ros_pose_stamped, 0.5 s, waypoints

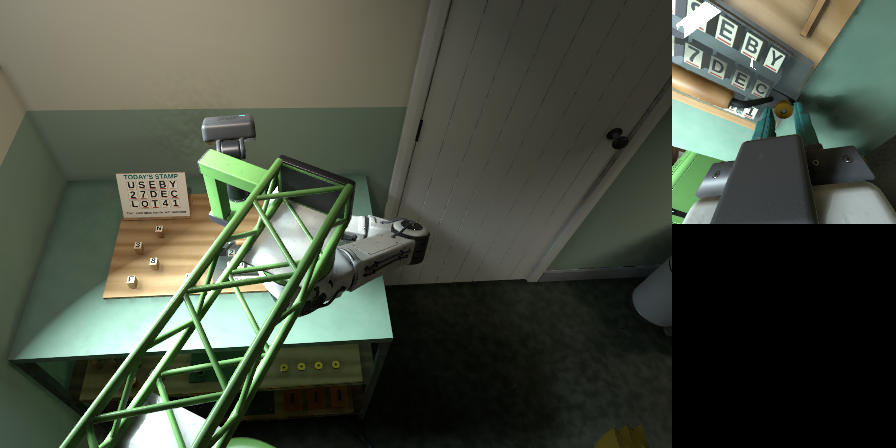R 615 187 83, 0 0 -100, 93 -37 0, 30. Base. Camera -98 -224 1266, 57 21 -79, 41 -91 6
pose: {position: {x: 0.6146, y: 0.1873, z: 0.0832}, orientation: {x: -0.827, y: -0.563, z: -0.001, w: 0.002}}
gripper: {position: 0.0295}
base: {forward: 0.0000, left: 0.0000, turn_left: 0.000}

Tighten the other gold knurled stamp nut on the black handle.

pose: {position: {x: 0.6227, y: 0.1890, z: 0.0832}, orientation: {x: -0.381, y: -0.925, z: 0.000, w: 0.001}}
